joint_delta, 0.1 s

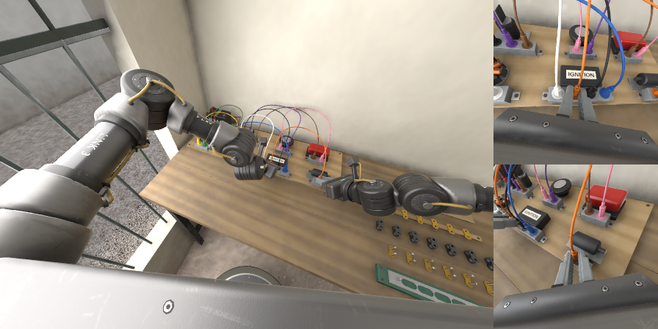R joints 84 60 -118 132 -12 -48 -81, 496 -247 51, 68 31 -67, 41 -91 0, 11. L joints 93 3 -119 106 -40 -49 -29, 556 -52 52, 65 -36 -67, -49 -87 0, 11. Torso joints 736. Base. Camera 127 6 576, 62 5 -78, 8 -100 0

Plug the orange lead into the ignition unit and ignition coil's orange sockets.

R503500500501497501503515 L501500501500498501502515 B500500500
